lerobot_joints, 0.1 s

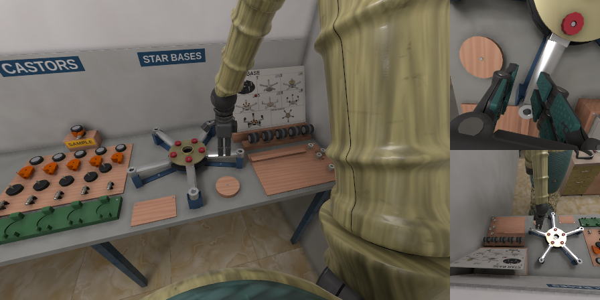R joints 150 4 -2 118 -6 -30 114, 650 -262 127, 3 -1 -100, 92 -38 3, 32. Torso joints 577. Base. Head -24 42. Camera 127 -34 625, 68 -30 -66, -40 -91 0
{"j1.pos": 150.0, "j2.pos": 4.0, "j3.pos": -1.8, "j4.pos": 118.3, "j5.pos": -6.5, "j6.pos": -30.2, "j7.pos": 114.4, "grip.pos": 29, "t1.pos": 576.8, "forward.pos": 0.0, "left.pos": 0.0, "turn_left.pos": 0.0, "pan.pos": -23.9, "tilt.pos": 41.5}

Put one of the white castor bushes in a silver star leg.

{"j1.pos": 151.6, "j2.pos": 6.2, "j3.pos": -6.2, "j4.pos": 120.9, "j5.pos": -7.3, "j6.pos": -29.0, "j7.pos": 113.3, "grip.pos": 29, "t1.pos": 576.4, "forward.pos": -0.1, "left.pos": 0.0, "turn_left.pos": 0.0, "pan.pos": -23.8, "tilt.pos": 41.5}
